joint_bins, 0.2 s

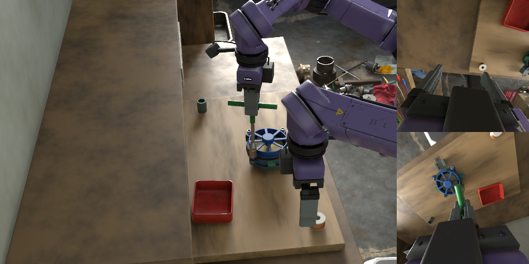R joints 118 18 87 81 -22 -124 -60, 490 -24 215, 1 0 -100, 21 98 0, 11. L joints 170 48 30 114 -14 -103 70, 410 261 206, 0 0 -100, 0 -100 0, 94. Torso joints 607. Base. Camera 538 1027 982, 6 -78 -62, -100 -1 -7

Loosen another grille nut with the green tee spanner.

111 127 150 129 124 106 64 0 128 128 128 128 128 128 128 255 128 128 128 128
